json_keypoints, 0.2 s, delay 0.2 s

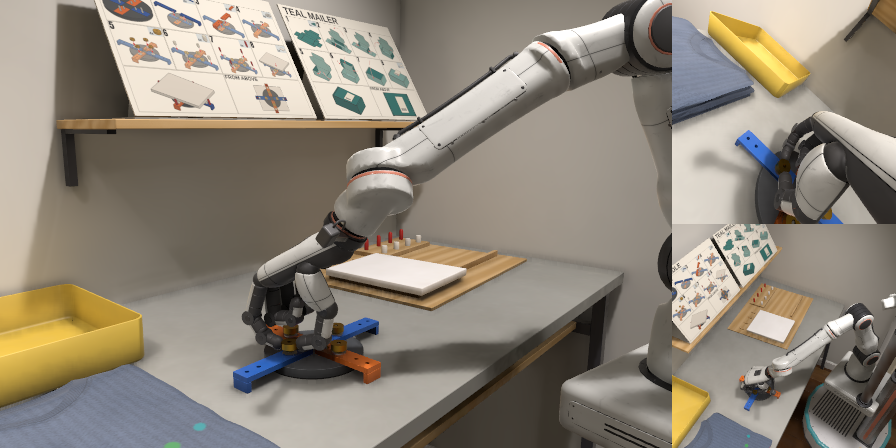R 414 524 26, 0 0 -100, 90 43 0, 6, tips 18 46 154, 30 85 156, 9 63 98, -14 59 88, -30 57 79. Base. Camera -263 913 358, 81 -56 -18, -57 -82 0
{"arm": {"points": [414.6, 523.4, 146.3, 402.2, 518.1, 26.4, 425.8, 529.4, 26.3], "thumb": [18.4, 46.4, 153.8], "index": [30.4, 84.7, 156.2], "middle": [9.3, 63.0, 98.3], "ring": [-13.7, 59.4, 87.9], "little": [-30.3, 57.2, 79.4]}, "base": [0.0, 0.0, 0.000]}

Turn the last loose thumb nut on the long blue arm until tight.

{"arm": {"points": [414.0, 523.5, 145.9, 401.6, 518.1, 26.0, 425.4, 529.5, 25.9], "thumb": [24.2, 43.5, 153.7], "index": [24.8, 86.4, 155.9], "middle": [9.3, 63.0, 98.5], "ring": [-13.8, 59.3, 87.2], "little": [-29.9, 57.2, 79.4]}, "base": [-0.1, 0.0, 0.000]}
